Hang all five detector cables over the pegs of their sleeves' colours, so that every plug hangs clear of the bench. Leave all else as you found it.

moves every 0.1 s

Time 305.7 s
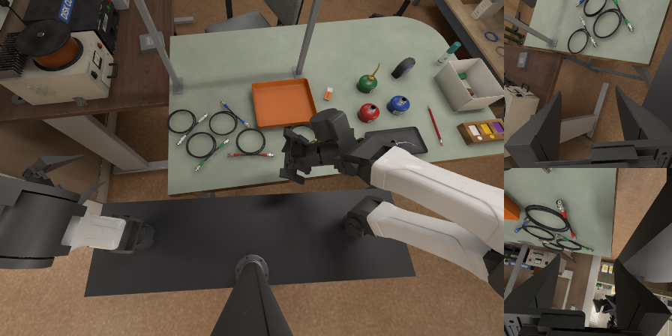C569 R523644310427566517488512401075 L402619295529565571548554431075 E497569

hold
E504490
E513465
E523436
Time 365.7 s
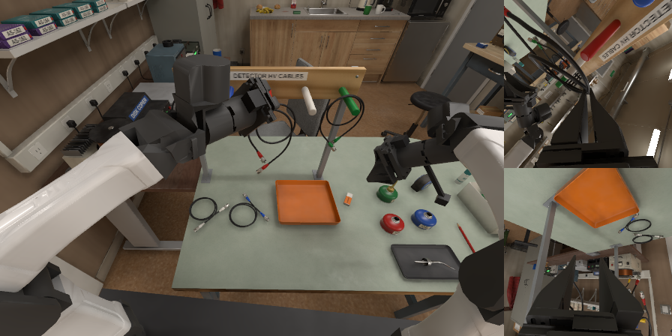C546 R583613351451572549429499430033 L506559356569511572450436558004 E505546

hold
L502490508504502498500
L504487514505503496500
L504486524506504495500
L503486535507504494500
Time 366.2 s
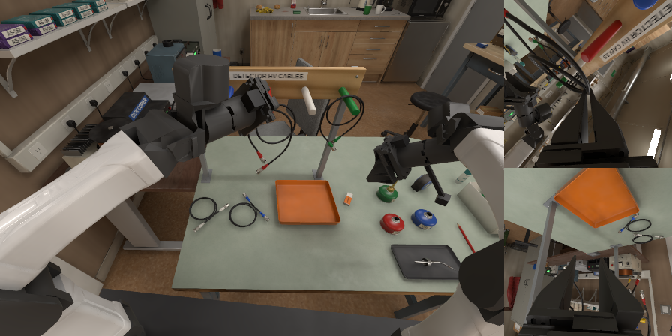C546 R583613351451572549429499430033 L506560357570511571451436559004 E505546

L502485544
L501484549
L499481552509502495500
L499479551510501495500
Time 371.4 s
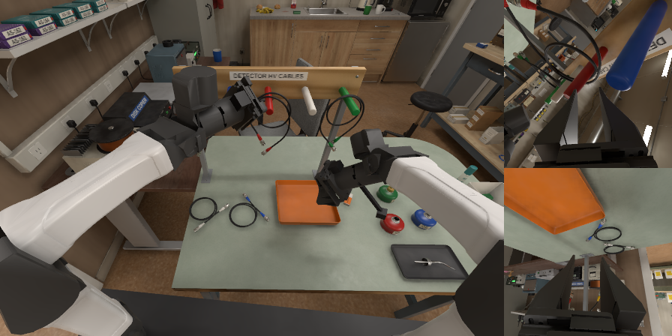C546 R548632344444576534443495418036 L501565369571504571448435556030 E505546

R423529506506496499500 L457535472480490500500
R422530508506496499500 L447549486474488500500
R421536507504496499500 L440558495469486500500
R421542506502496499500 L432563501466485500500
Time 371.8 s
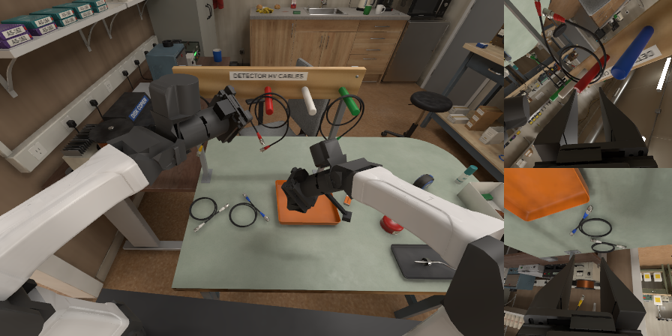C546 R526637343442574533450499413036 L491570363565513575443443560030 E505546

R421544504501496499500 L430562500465485499500
R425541504502496499500 L433559495465487498500
R431535506503497500500 L436556492465489497500
R440524510504498501500 L438555489464489496500
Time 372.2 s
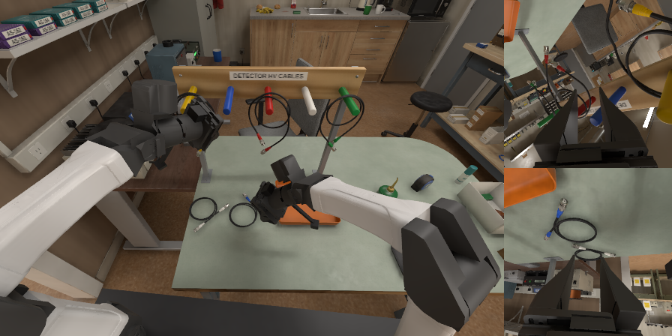C546 R506651341442577526457498410036 L472584367553532578433459563030 E505546

R450514514506499502500 L439556488464490496500
R464506514 L441556489464490496500
R477502513 L444555491464491495500
L447554492466491495500
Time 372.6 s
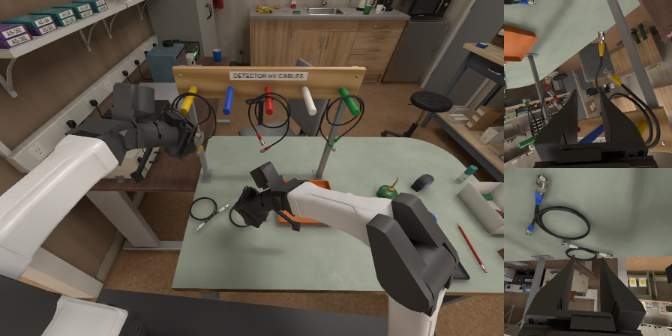C546 R495655342440576527459501409036 L454597366545552572425478563030 E505546

L450551491468492495500
L457543490472493495500
R494499508 L467534490477495496500
L479522491
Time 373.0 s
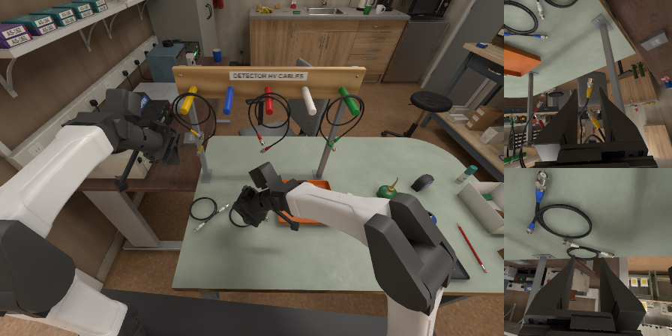C546 R495654342441575528459501409036 L440610366541568561419496558030 E505546

L490512493490500498500
hold
hold
R488506509501500502500
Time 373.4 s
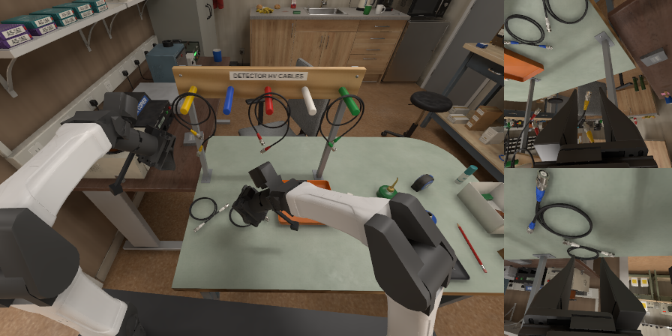C546 R495654342441575528459502409036 L437614364541572556418501557030 E505546

R480512512502499503500
R470523516501497504500 L500499501
R463533518500495505500
R461540517
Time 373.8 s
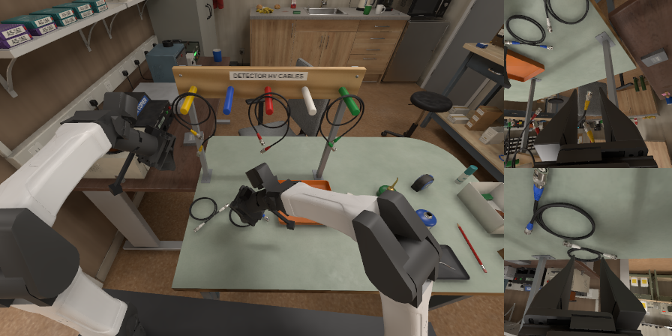C546 R492657344440575528459502409036 L437613364541572556418501558030 E505546

R464542515499494504500
R471540510
R479535506500497503500
R486529503500498502500
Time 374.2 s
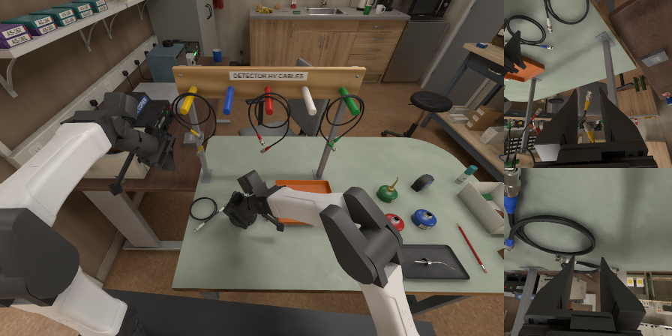C546 R485670347438575524463499407036 L437613363541572556418501558030 E505546

R491524501
R493519500500499501500
R495517497499499501500
R497516496498499500500
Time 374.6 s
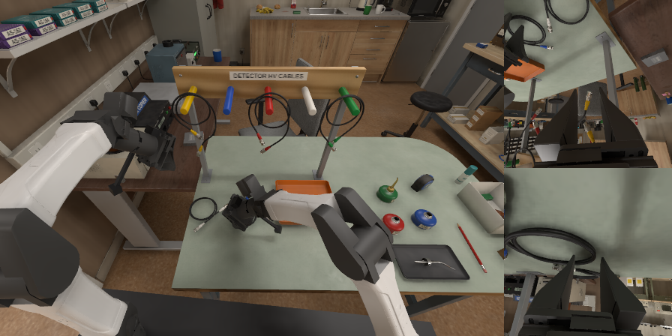C546 R484674348438574525463500407036 L437613363541572556418502558030 E505546

hold
hold
hold
R498512494498499500464
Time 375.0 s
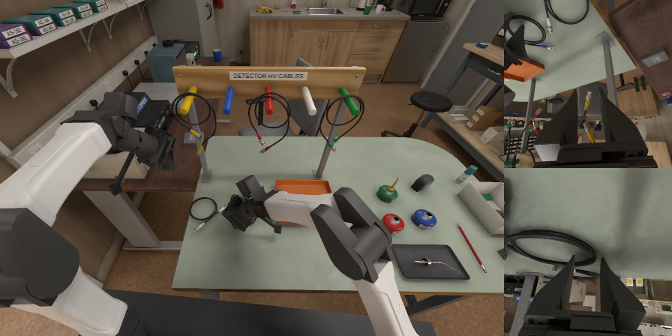C546 R483675348438574525463500407036 L437613364541572556418501558030 E505546

hold
hold
R500512497
R501512497
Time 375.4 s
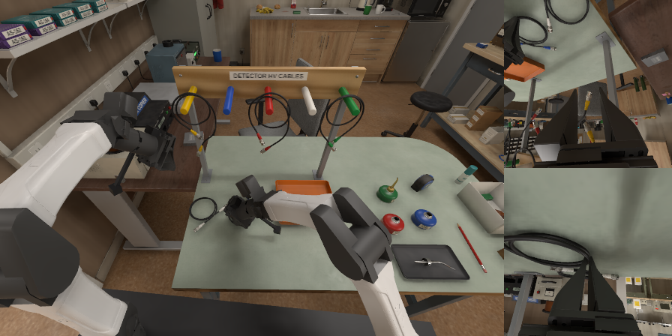C546 R483674348437574524463499407004 L437613363541572556418502558030 E505546

R503507499499500499500
R505500501501500499500
R506489504503500500500
R508477506505501500500
R509461508508501501500
R509444510512501502500
R508425513516502503500
R507412514519502504500
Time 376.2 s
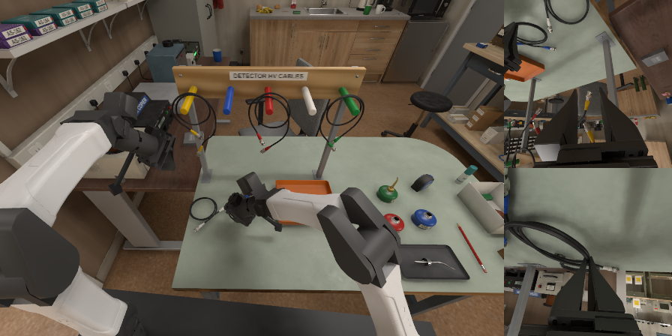C546 R484667349436572528463503407004 L437613363541572556418502558030 E505546

R508407511521503504500
R509408505521503503500
R509411500522504503500
R508413497522504502500
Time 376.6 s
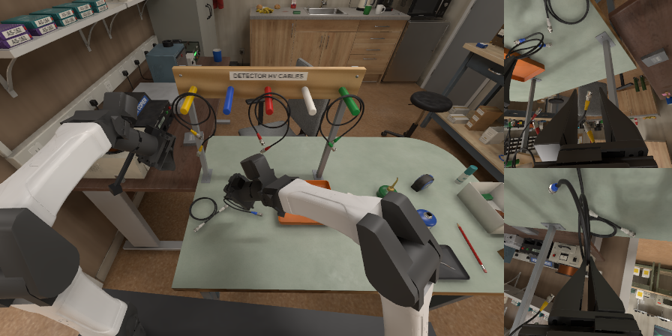C546 R485645353433562540460516410004 L437613364541572556418502558030 E505546

R504412495522504502500
R500409494523503502500
R500406498524503502500
R501401503525504503500
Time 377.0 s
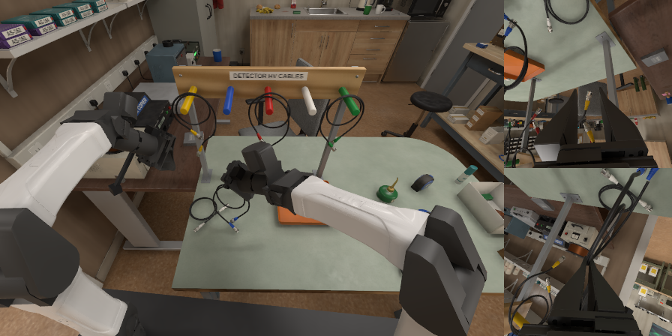C546 R485623351433552553457531415004 L437613364541572556418502558030 E505546

R504394510526505504500
R507388513528505505500
R510385511529505506500
R511386508528504505500
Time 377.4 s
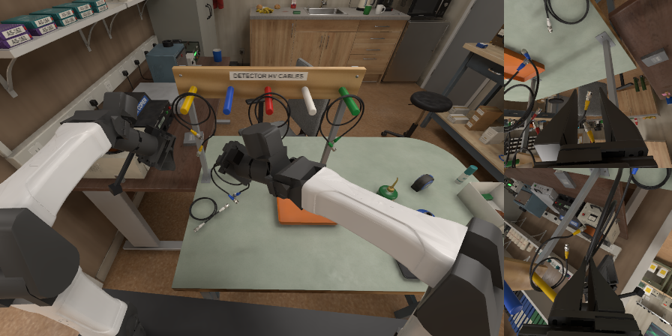C546 R485601354433538564453545424004 L437613364541572556418502558030 E505546

R509392506527504505500
R507400505525503504500
R508410503522503503500
R509421501519503503500
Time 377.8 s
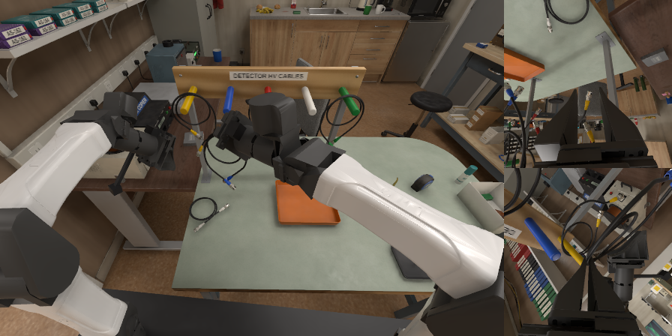C546 R486577357434521572449557436004 L437613364541572556418501558030 E505546

R509433501516503502500
R508445501514503501500
R506460500
hold
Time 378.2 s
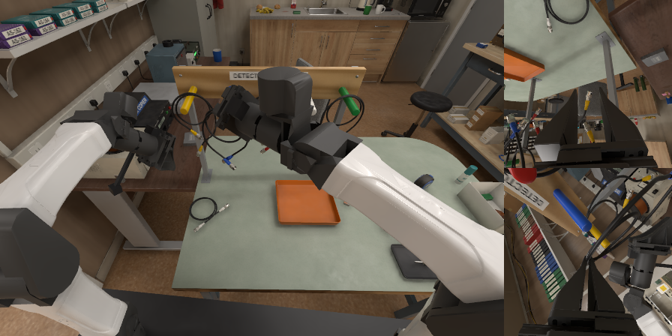C546 R488563357435511575446563444004 L437613364541572556418501558030 E505546

hold
hold
hold
hold
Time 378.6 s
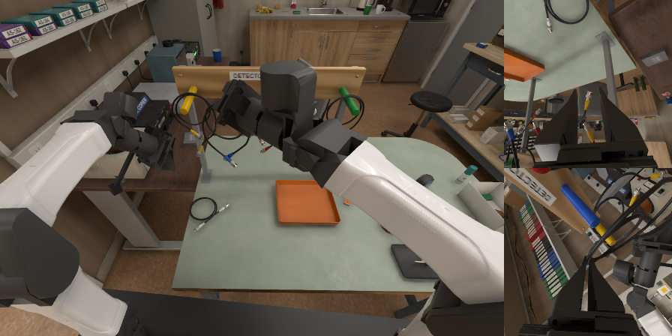C546 R489561357436510576446565446004 L437613364541572556418501558030 E505546

hold
hold
hold
hold
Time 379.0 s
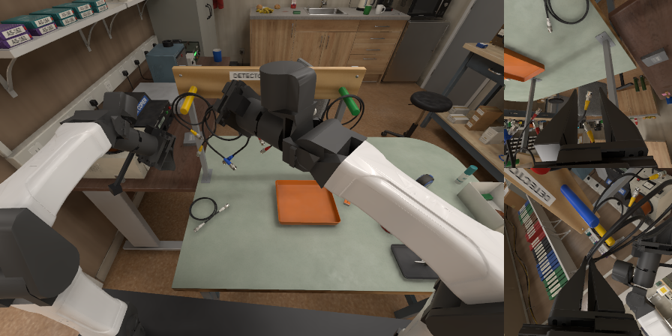C546 R489561357436510576446565446004 L437613364541572556418501558030 E505546

hold
hold
hold
hold
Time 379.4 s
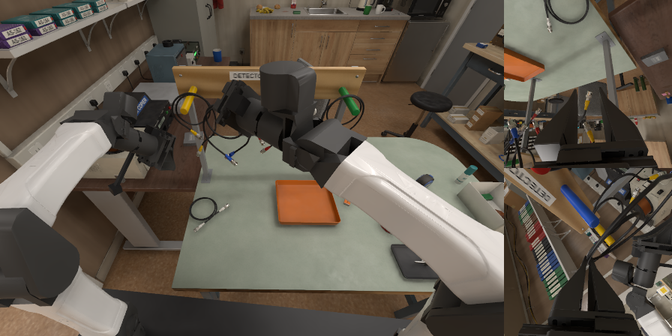C546 R489561357436510576446565446004 L437613364541572556418501558030 E505546

hold
hold
hold
hold
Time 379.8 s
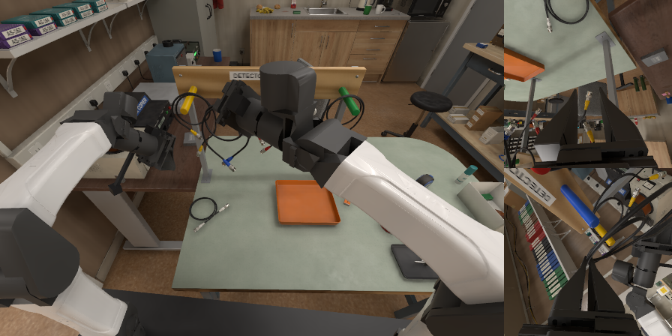C546 R489561357436510576446565446004 L437613364541572556418501558030 E505546

hold
hold
hold
hold
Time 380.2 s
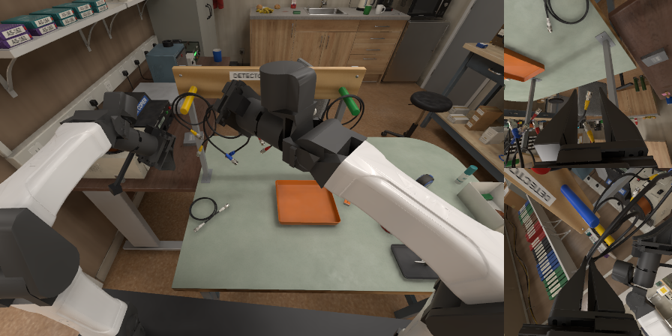C546 R489561357436510576446565446004 L437613364541572556418501558030 E505546

hold
hold
hold
hold
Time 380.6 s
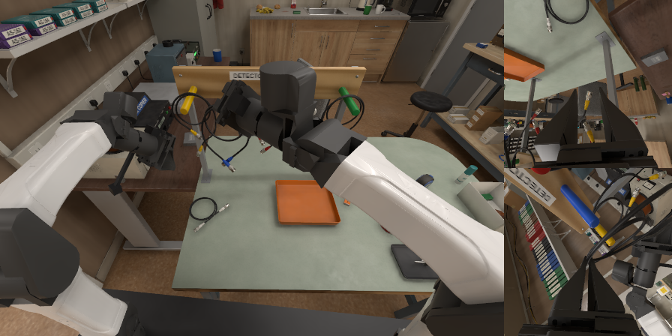C546 R489561357436510576446565446004 L437613364541572556418501558030 E505546

hold
hold
hold
hold
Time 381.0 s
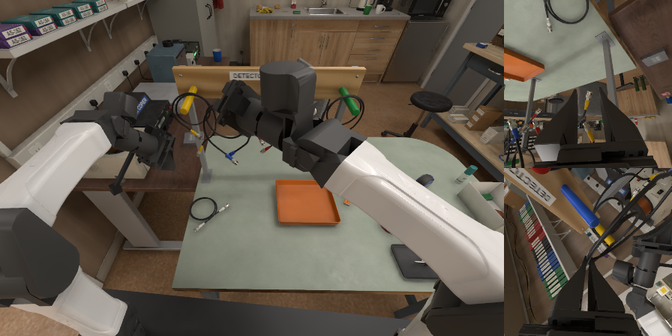C546 R489561357436510576446565446004 L437613364541572556418501558030 E505546

hold
hold
hold
hold
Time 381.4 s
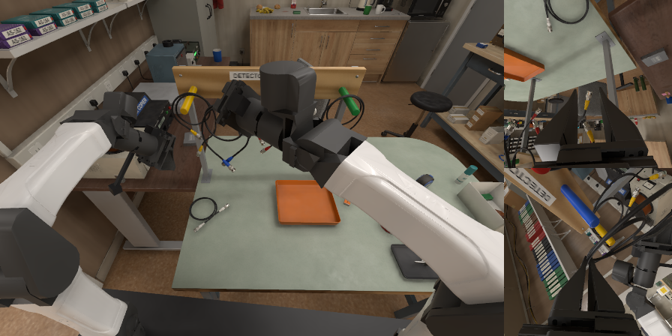C546 R489561357436510576446565446004 L437613364541572556418501558030 E505546

hold
hold
hold
hold
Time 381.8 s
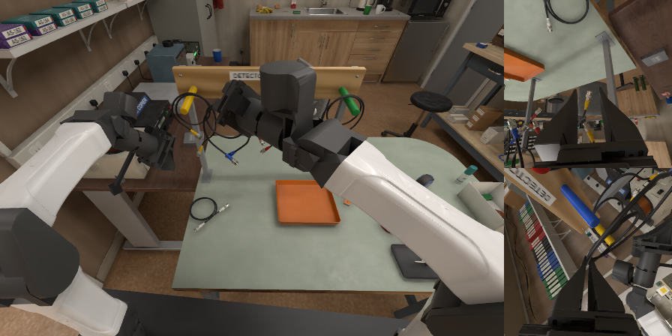C546 R489561357436510576446565446004 L437613364541572556418501558030 E505546

hold
hold
hold
R499493503501498501500
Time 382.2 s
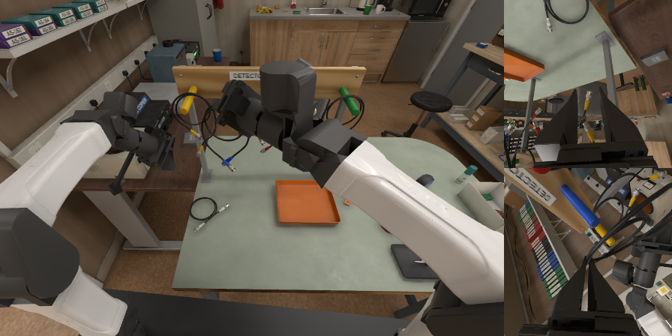C546 R489561357436510576446565446004 L437613364541572556418501558030 E505546

R499495508500496502500
R501496518499494502500
R502496529498494503500
R505498541498495503500
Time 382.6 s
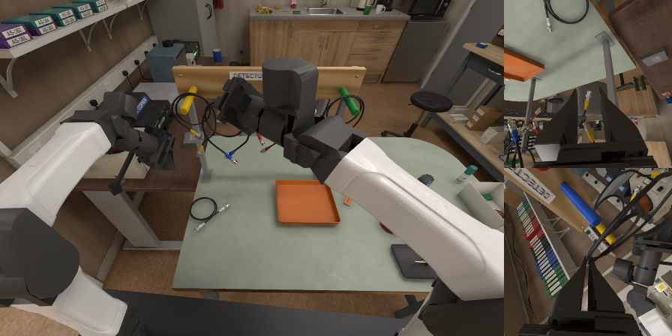C546 R489560360434509574447564445004 L437613364541572556418501558030 E505546

R506500549498496503500
R505499551500497504500
R504498549502498504500
R503498541505499505500
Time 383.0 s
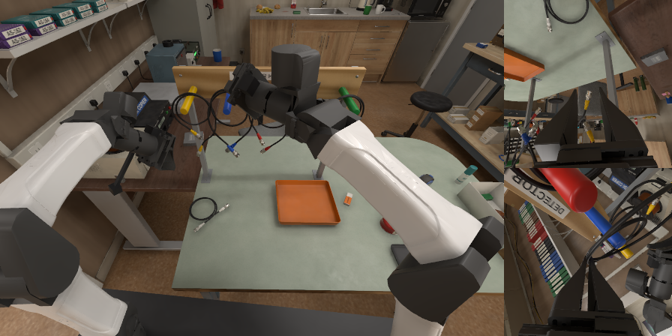C546 R492559373433508574446563445004 L437613364541572556418501558030 E505546

R503500532506499506500
R502506522506499505500
R500511516505499505500
R499521510502499502500
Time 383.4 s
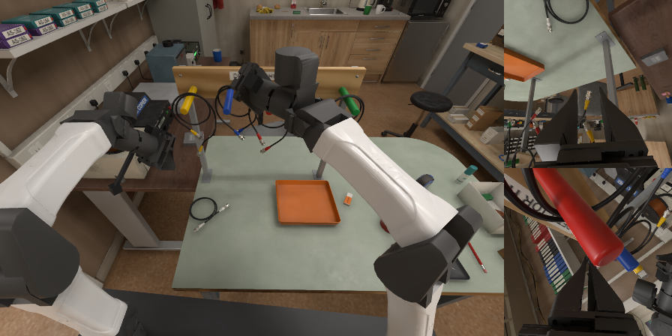C546 R493562381434505575444563446004 L437613364541572556418501558030 E505546

R499528505498499500500
R501518501
R503504499
hold
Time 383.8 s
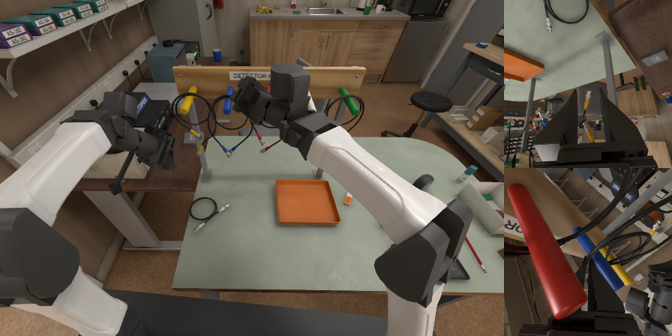C546 R492569383433506574445563445004 L437613364541572556418501558030 E505546

hold
hold
hold
hold
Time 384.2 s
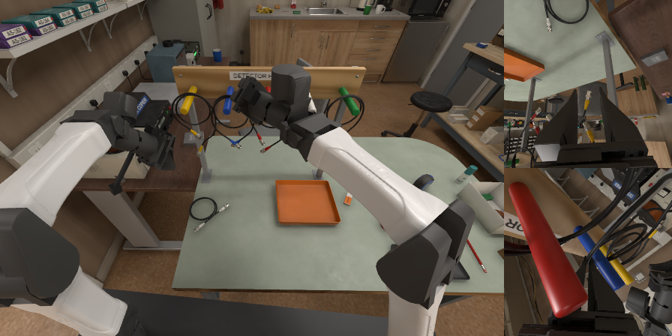C546 R492569383433505574445563446004 L437613364541572556418501558030 E505546

hold
hold
hold
hold
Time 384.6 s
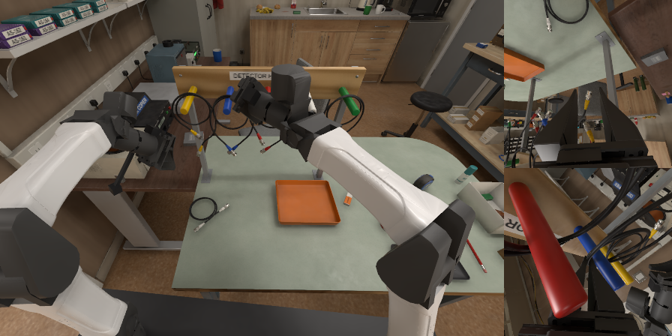C546 R492569383433505574445563446004 L437613364541572556418501558030 E505546

hold
hold
hold
hold
